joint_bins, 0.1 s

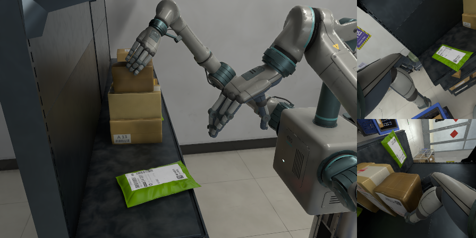R joints 118 44 115 61 68 111 69, 606 -257 276, 66 -11 -74, 6 99 -9, 77, tips 14 2 123, 21 97 121, 4 90 123, -12 91 119, -29 100 99. L joints 152 57 88 102 -24 -133 96, 397 200 263, 0 0 -100, -100 0 0, 93, tips 15 10 122, 21 -103 119, 4 -105 123, -13 -106 119, -28 -102 98. Torso joints 768. Camera 593 724 534, -12 -90 -43, -99 13 0

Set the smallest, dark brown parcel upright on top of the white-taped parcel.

127 129 128 129 128 128 128 170 129 120 128 129 130 127 127 134 129 128 128 128 128 128 128 128 128 128 128 128 128 128 255 128 128 128 128 128 128 128 128 128 128 128 128 128 128 128 128
